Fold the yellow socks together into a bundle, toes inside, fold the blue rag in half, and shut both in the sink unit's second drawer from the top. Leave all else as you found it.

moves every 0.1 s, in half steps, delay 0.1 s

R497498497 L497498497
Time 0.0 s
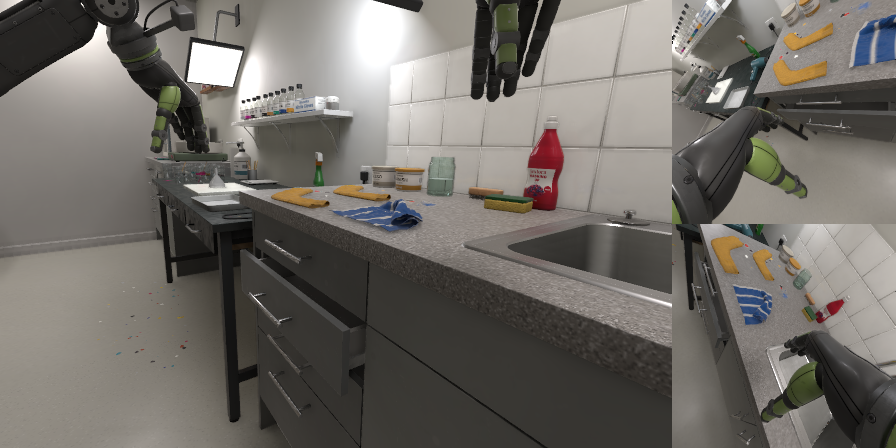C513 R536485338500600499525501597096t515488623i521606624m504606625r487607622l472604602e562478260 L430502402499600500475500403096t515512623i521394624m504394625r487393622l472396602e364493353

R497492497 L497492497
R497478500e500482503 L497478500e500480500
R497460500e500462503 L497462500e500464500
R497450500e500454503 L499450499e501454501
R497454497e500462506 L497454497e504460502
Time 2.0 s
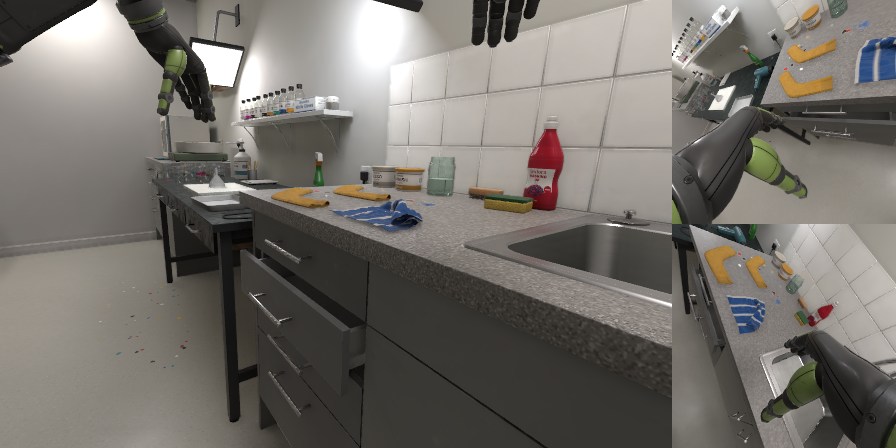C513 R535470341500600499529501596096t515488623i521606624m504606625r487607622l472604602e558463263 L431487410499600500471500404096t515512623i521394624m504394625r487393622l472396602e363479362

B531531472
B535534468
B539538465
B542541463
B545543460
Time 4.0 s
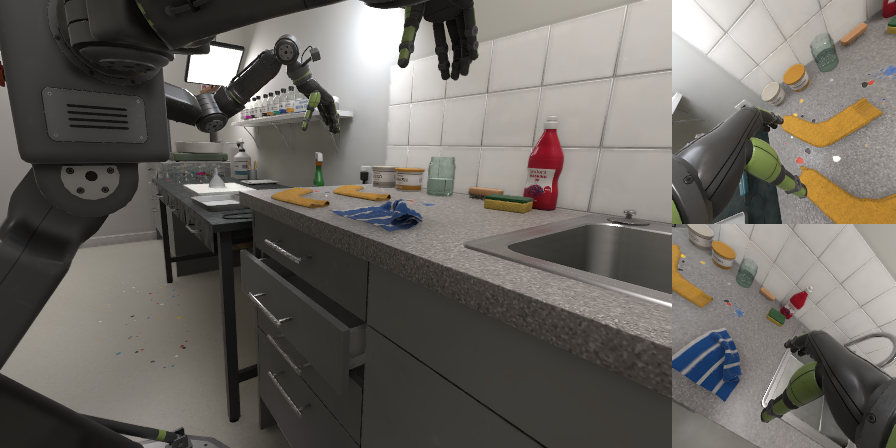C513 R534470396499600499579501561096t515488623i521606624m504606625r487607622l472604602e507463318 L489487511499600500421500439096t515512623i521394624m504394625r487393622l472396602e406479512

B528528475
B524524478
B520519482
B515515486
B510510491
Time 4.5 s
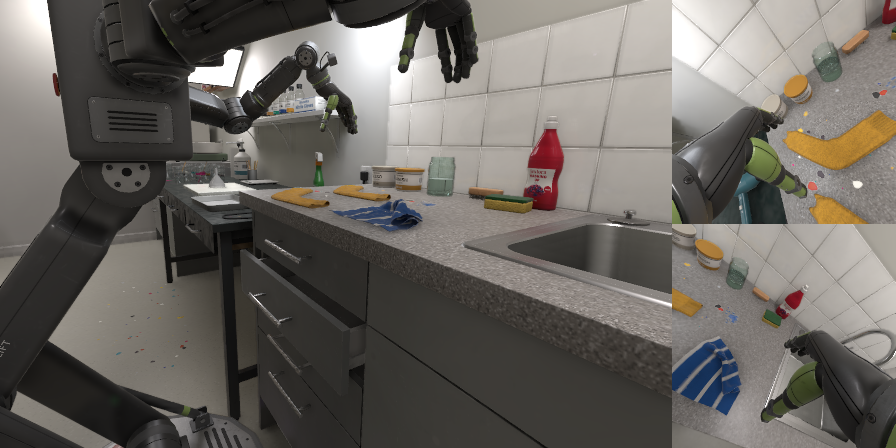C513 R536470402499600499583501555096t515488623i521606624m504606625r487607622l472604602e504463326 L500487521499600500417500445096t515512623i521394624m504394625r487393622l472396602e417479526

B505506495
hold
hold
hold
hold
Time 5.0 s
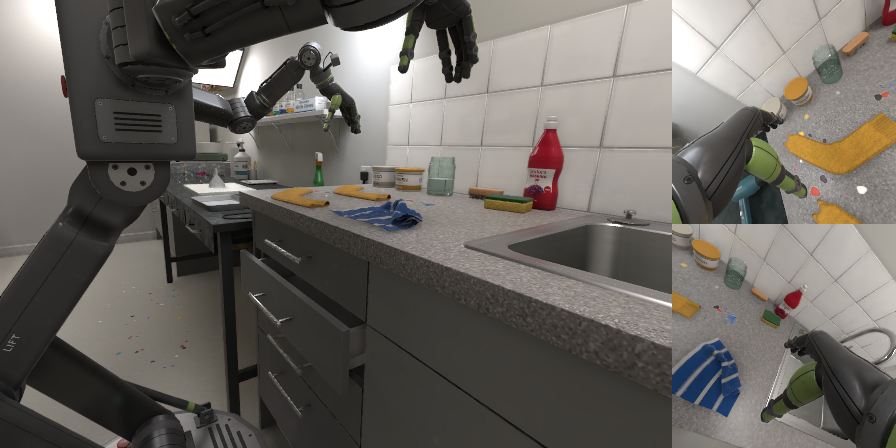C513 R536470403499600499584501554096t515488623i521606624m504606625r487607622l472604602e503463328 L501487522500600501416500446096t515512623i521394624m504394625r487393622l472396602e419479530

hold
hold
hold
hold
hold
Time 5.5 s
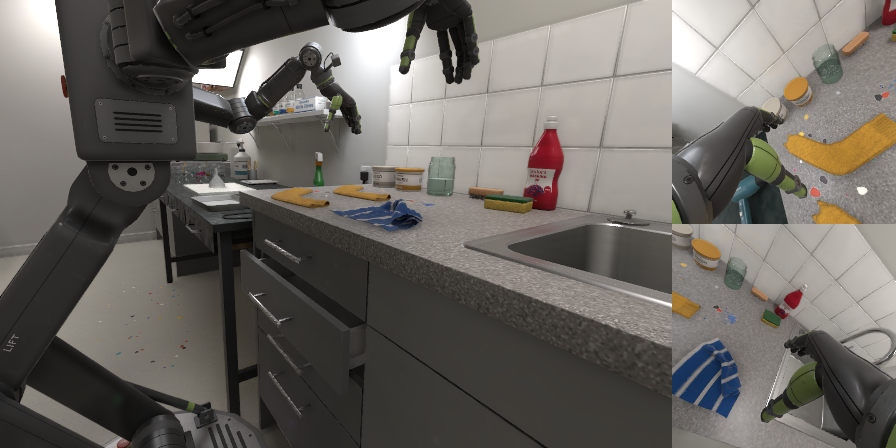C513 R537470403499600499584501554096t515488623i521606624m504606625r487607622l472604602e503463328 L502487522499600501416500446096t515512623i521394624m504394625r487393622l472396602e420479530

hold
R495510521500502500500t500511501i500489501m500488500r500488500l500491504 L500506506500502500500t500489501i500511501m500512500r500512500l500509504
R493522545500506500500 L505514511500506500500
R491536569500508500500t500513501i500487501m500488500r500489500l500493504 L511524520500508500500t500487501i500513501m500512500r500512500l500507504
R489546587500510500500t500512500i500489500m500488500r500489500l501494503 L514532523500510500500t500488500i500511500m500512500r500512500l501506503
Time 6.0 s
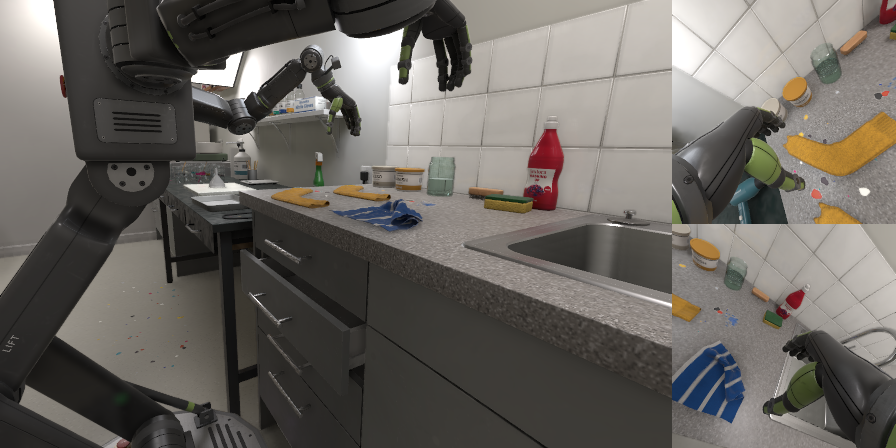C513 R536474409499600500586501552082t515498624i521595625m504596625r487596622l472596606e505464331 L503489523499600501414500448082t515502624i521405625m504404625r487404622l472404606e419479530

R489552596500512500500t500512500i500489500m500488500r500488500l501483503 L515534524500512500500t500488500i500511500m500512500r500512500l501517503
R487552594500512500500t500512500i500490500m500488500r500489500l501482502 L515534524499512499500t500488500i500510500m500512500r500512500l501518502
R488552592500512500500t500511500i500489500m500488500r500488500l500488501 L514532523499512499500t500489500i500511500m500512500r500512500l500512501
R489550593500512500500t500502500i500499500m500499500r500494500l500499500 L514532523500512500500t500498500i500501500m500501500r500505500l500501500
R487550594500512500500t501513498i500493499m500497499r500494500l500499500 L514532523500512500500t501487498i500507499m500503499r500505500l500501500
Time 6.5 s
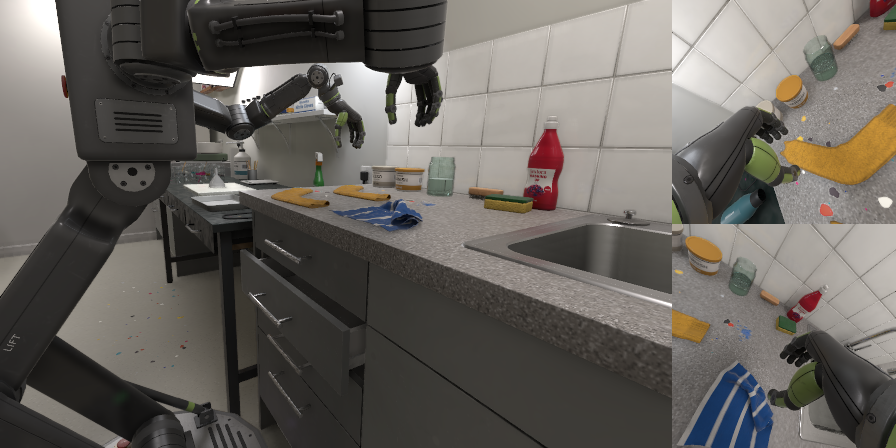C513 R534488434498600499591502542049t515515625i521579626m504578625r488579622l473578609e514468351 L507499530499600500409499458049t515485625i521421626m504422625r488422622l473422609e418483530

R487552594500512500500t500503500i500496500m500496500r500497500 L514534523500512500500t500497500i500504500m500503500r500503500
R489552593500512500500t500503500i500495500m500495500 L514534523500512500500t500497500i500505500
R489552593500512500500t500503500i500497500m500499500 L515534522500512500500t500495500i500503500m500502500
R489552593501512499500t501518496i500491498m500497499 L515532522500512500500t501481496i500510498m500504499
R489550593501512499500t500499500i500500499m500499500 L515532522500512500500t500501500i500500499m500501500
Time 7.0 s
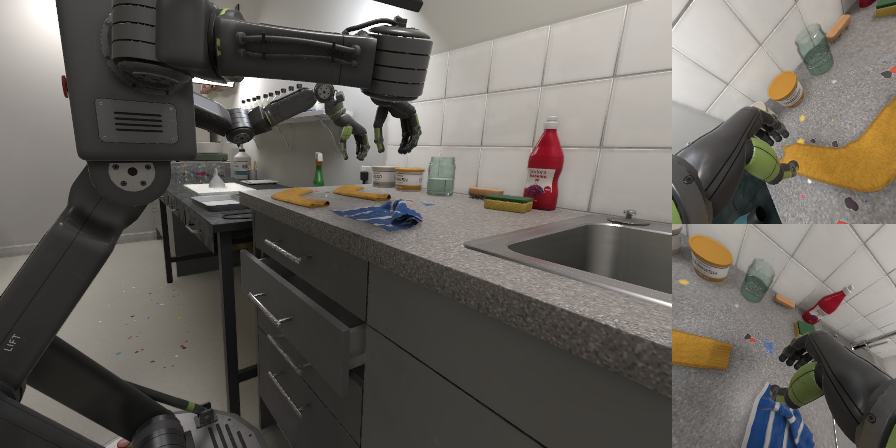C513 R531503460498600499595503532038t515521624i521574625m504576625r488575622l473577609e516473376 L512508536498600500405498469037t516478624i521426625m504425625r488425622l473423609e418486529

R490550592500512500500t499495501i500502500 L515532522500510500500i500498500
R489552590501512501500i500505501 L515534522500510500500
R489554582503510500500 L514538517500510500500
R492556568501508499500 L511542514500510500500
R496558542501506499500 L505548509
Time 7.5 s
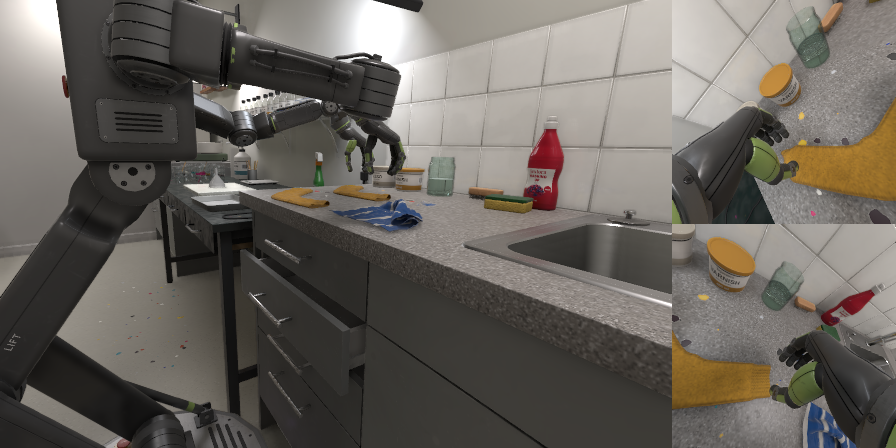C513 R528518485497600499598503522039t515520624i521574625m504574625r488575622l473577609e510477401 L516519543497600499402497479039t515481624i521426625m504426625r488425622l473423609e421488527

R497558520 L503552503500502500500
R498552504e490532507 L500548497
R500542497e493528501 L499540496
R500530497e494520503 L497532497
R497522497 L497522497
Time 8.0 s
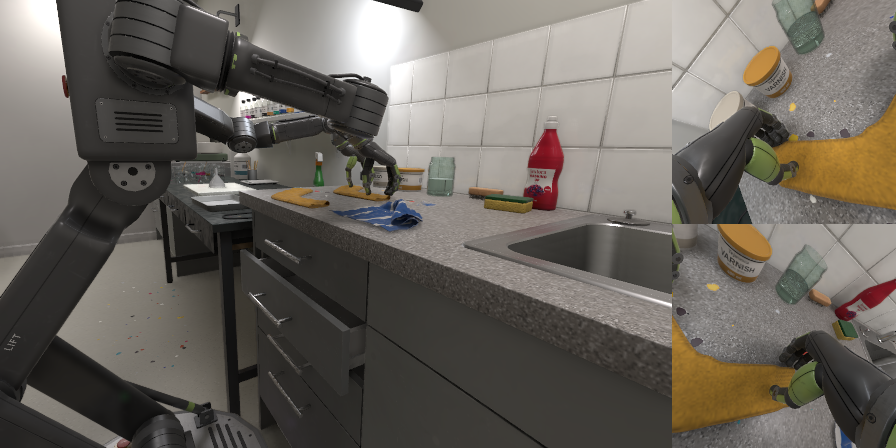C513 R528533489498600499598503520040t515520624i521574625m504574625r488575622l473577609e506484407 L517532544497600499402497480039t515481624i521426625m504426625r488425622l473423609e422493524

L497514497
R500504497 Li500499500
Li500499501
Rt501499500 Li500498501m500499501
Rm500501500 Lt500499501
Rt500505500i500496500m500496500r500495500l500495500 Lt500495500i500504500m500504500r500505500l500505500
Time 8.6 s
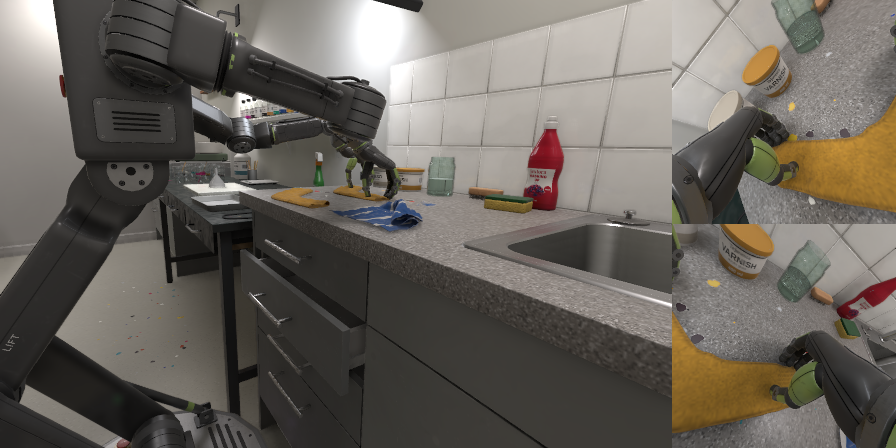C513 R528534489498600500598502520039t515520624i521574625m504574625r488575622l473577609e506486407 L518532544499600500402498480039t515482624i521427625m504427625r488425622l473423609e422494524

R497504497 L494510497t500495500i500504500m500505500
R494504497i500496500m500495500r500495500 L492506497t500494500i500505500r500505500l500505500
R493504496t500505500i500496500m500495500r500494500l500495500 L489504497t500495500i500505500m500505500r500505500l500505500
R493504496i500496500m500495500r500494500l500495500 L487504498t500495500i500505500m500505500r500505500l500505500
R490504495t501504500i500496500m500495500r500494500l500495500 L489504497t500495500i500506500m500505500r500505500l500505500
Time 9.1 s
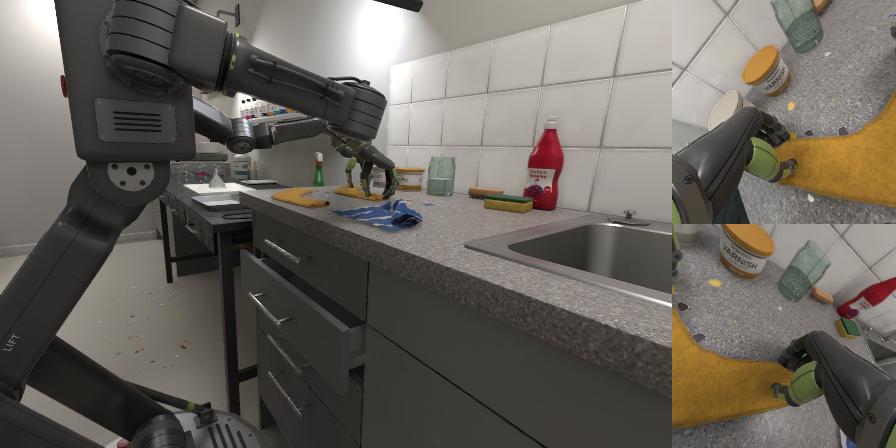C513 R527534489498600500598502520028t514525624i521568625m504567625r488567622l473570609e506486407 L516532544498600499402498480027t515475624i521432626m504434625r488433622l473431609e420494525

R492504494t501505500i500495500m500495500r500494500l500495500 L489504497t500496500i500506500m500505500r500505500l500505500
R493504496t501504500i500496500m500495500r500494500l500495500 L489504497t500496500i500506500m500505500r500505500l500505500
R493504496t501504500i500495500m500495500r500494500l500495500 L489504497t500496500i500506500m500505500r500505500l500505500
R490504495t501504500i500495500m500495500r500494500l500495500 L489504497t500496500i500506500m500505500r500506500l500505500
R490504495t501503500i500495500m500495500r500494500l500495500 L489504497t500496500i500507499m500505500r500506500l500505500
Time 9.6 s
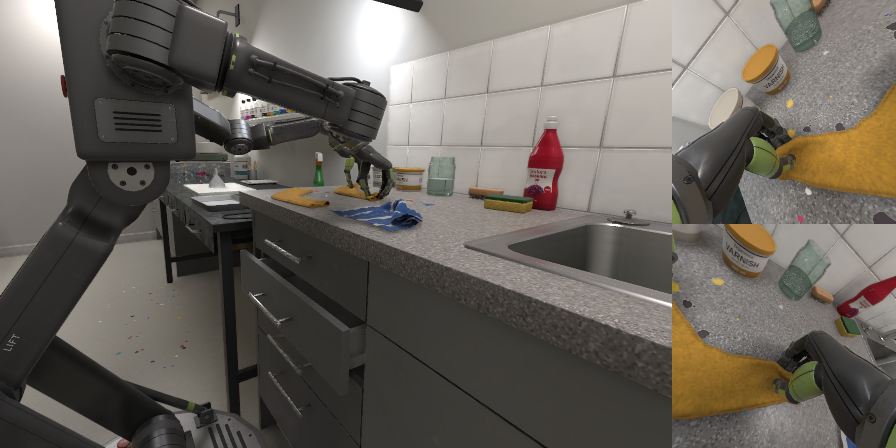C513 R525534489498600500598502520016t514531624i521563625m504560625r488559622l473563609e506486407 L515532543498600499402498480014t515469624i521438626m504440625r488440622l472437609e419495525

R492504494t500503500i500495500m500495500r500494500l500495500 L489506497t500496500i500507499m500505500r500506500l500505500
R493504496t500503501i500495500m500495500r500494500l500495500 L490504498t500497501i500506500m500505500r500506500l500505500
R494504497i500494500m500495500r500494500l500495500 Lt500497500i500505500m500505500r500506500l500505500
Rt500503501i500494500m500495500r500494499l500495500 L496502498t499497501i500505500m500505500r500506500l500505500
R499502496t501504500i500494500m500495500l500495500 Lt499496500i500507499m500506500r500505499l500505500
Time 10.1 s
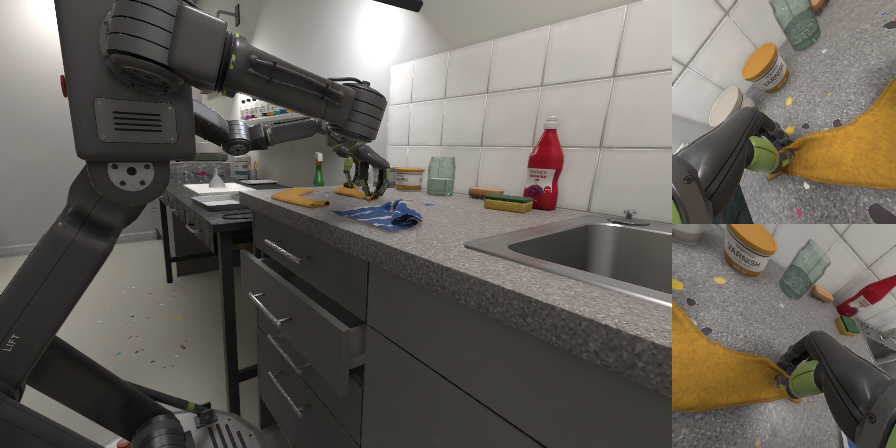C513 R524534488498600500598502520002t514537624i521556626m504553625r487550622l472555609e506486407 L513532543498600499402498480001t516462624i521446626m504447626r487449622l472445609e417496526

Rt501505500i500493499m500495500l500495500 L497500497t499495500i500507498m500506499l500505500
R499500496t501506500i500493498 L497500497t499494500
R499496496t500504499i500496499m500498499 L496496498500500500500t500489497i499507498m500504498
R496478496t501511496i499492497m500495497 L496478498t501480493i499510496m501506497
R493456496500500497500t502518493i498488496m501493497e506472503 L492458497500500497500t502474490i498513495m501508496
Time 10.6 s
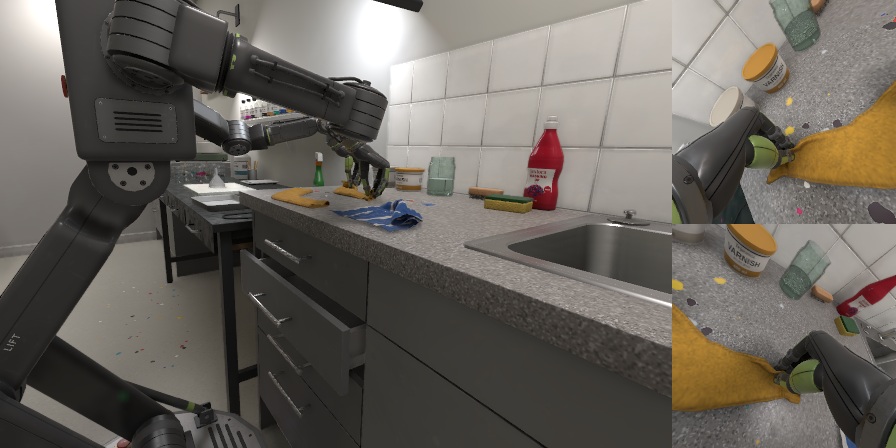C513 R523532488498600500598503520000t515538625i522551626m504550626r487547621l472549609e506485406 L513530543497600499402497480000t515463626i521450626m504451626r487453621l472451609e417495527

R489434491500500500500t502523491i498486494m501493496e510452502 L487432493501500499500
R483420485 L482418487500500503500
R478412480497500508500 L479408478497500508500e511452512
R474412475497500514500e509440495 L475412477497500514500
R478430480497500514500e507442490 L478430480498500513500
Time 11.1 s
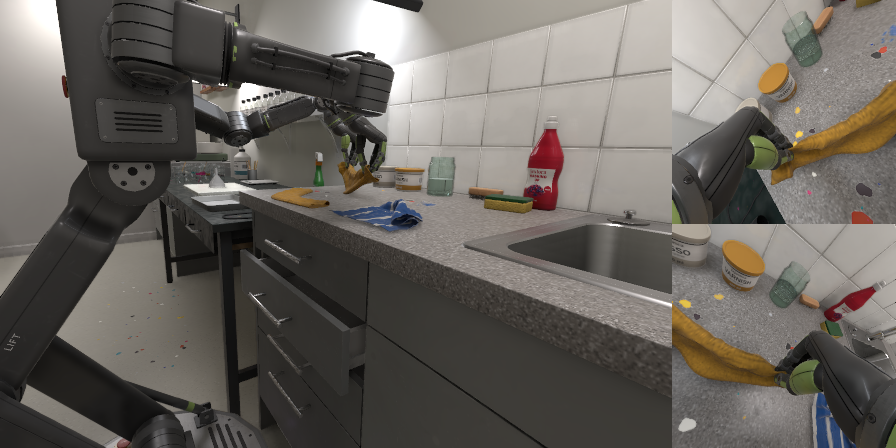C513 R519514486494600498598506519000t514539625i520551626m504549626r487547621l472549609e509475406 L509512540494600498402494480000t514462626i519449626m504451626r487453621l472451609e416488530

R485452484498500510500 L486452483498500510500
R492478491e500478497 L495476491e513484496
hold
L497498497
L497498497
